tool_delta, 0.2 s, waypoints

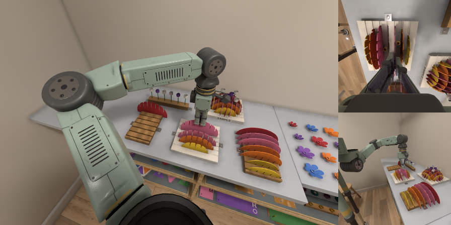R 129 408 372, 5 100 -2, 30 0 95, 1. Base. Camera 514, 0 70 72, 100 0 0

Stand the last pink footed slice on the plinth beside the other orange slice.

R501501506500500500499 B500500500
